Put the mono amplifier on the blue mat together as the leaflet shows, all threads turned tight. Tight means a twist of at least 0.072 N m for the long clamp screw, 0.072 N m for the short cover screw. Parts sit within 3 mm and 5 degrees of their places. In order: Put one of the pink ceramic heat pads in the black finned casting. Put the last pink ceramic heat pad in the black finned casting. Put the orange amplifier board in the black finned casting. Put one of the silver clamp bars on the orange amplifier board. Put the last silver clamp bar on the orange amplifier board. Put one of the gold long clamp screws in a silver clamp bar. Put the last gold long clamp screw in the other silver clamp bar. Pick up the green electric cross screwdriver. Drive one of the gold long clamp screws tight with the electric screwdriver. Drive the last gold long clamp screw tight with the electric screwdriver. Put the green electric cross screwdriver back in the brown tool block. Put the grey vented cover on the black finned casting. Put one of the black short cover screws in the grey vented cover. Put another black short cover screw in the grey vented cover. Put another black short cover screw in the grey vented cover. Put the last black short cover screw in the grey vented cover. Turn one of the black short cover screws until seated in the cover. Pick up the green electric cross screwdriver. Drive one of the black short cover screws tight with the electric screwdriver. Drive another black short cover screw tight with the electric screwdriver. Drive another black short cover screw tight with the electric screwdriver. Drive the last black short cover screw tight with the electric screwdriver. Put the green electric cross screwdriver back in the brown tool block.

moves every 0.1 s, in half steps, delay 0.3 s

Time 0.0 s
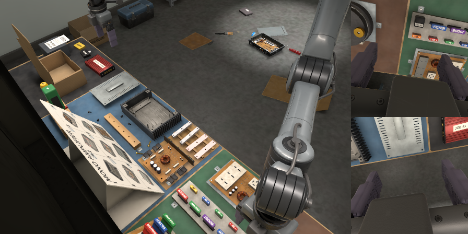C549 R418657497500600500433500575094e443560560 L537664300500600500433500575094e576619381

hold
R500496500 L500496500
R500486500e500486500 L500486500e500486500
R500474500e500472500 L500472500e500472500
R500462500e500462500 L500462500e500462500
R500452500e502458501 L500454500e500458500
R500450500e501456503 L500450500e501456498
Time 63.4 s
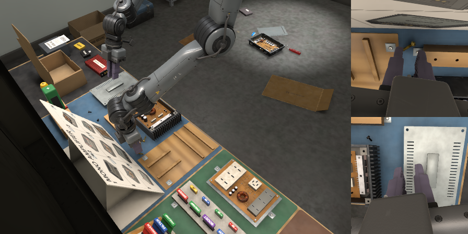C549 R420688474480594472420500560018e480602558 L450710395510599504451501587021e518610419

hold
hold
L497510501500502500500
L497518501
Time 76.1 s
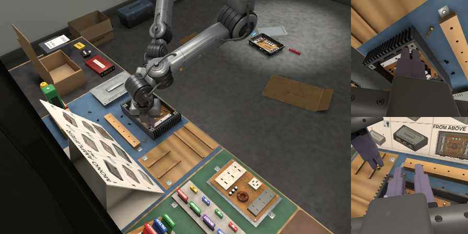C549 R455685429469538413406503534018e485606546 L464693411503598517401502510003e539613442

hold
hold
hold
R497500494
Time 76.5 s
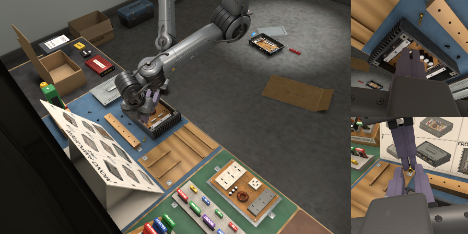C549 R462684421472522407404500529018e483609537 L460689413506598521404500528003e534612441

R496500486
R494500483
R495504484502500501500
R494504485
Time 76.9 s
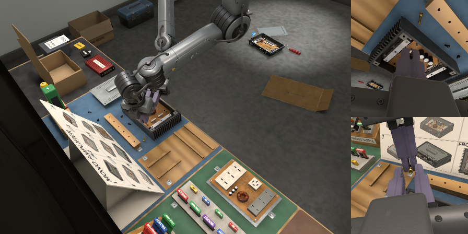C549 R462684420472522406404500529018e482609536 L460689413506598521404500528003e534612441

R495502488
R497502494
hold
hold
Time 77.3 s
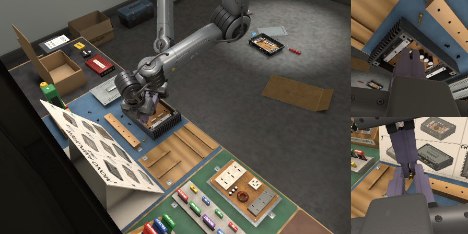C549 R461685416472522407404500529018e482609533 L460689413506598521404500528003e534612441

R500500500500500500492
hold
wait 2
R500500500500500500496
hold
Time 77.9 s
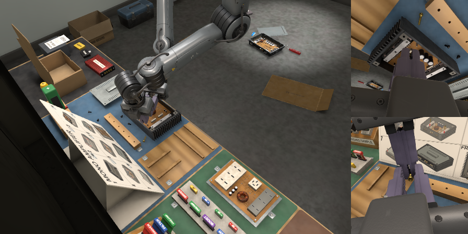C549 R461685416472522407404500529016e481610532 L460689413506598521404500528003e534612441

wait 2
R500500500500500500497 L500500500500500500514
R500500500500500500497
R500500500500500500497
R500500500500500500497
R500500500500500500497
hold
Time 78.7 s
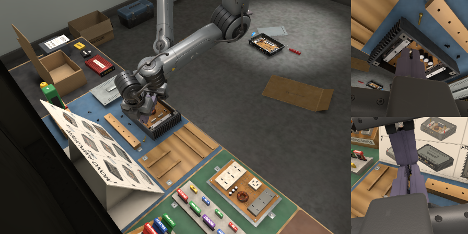C549 R461685416472522407404500529008e481610532 L460689413506598521404500528003e534612441

hold
hold
R504496514 L498490492
R507496529503500499500 L500478484497502501500
R496508544520502493500 L516478475492514507500
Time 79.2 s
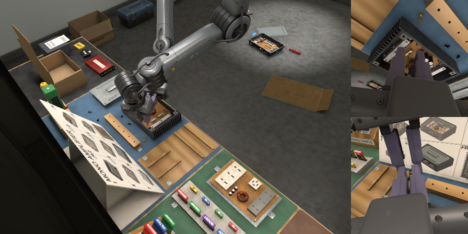C549 R461685416472522407404500529008e481610532 L460689413506598521404500528017e534612441

R483520550539504488500 L541486468483528513500
R477528556551504483500 L560498467476538518500
R474532559556504479500 L569506468471546523500
R471532559558504478500 L572510470470548524500e633480460
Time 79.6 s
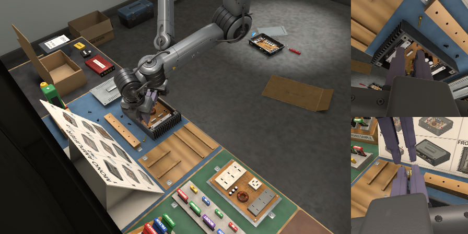C549 R461685422472529408404500529008e483608538 L461686409505598518406499533017e537613440

R471532559560504479500 L571510471470548524500e636468439
R473532560560506479500 L568508474471546523500e627456429
R474528563560506479500 L560506479474542522500e608448430
R475526561557504480500 L544504483479532516500
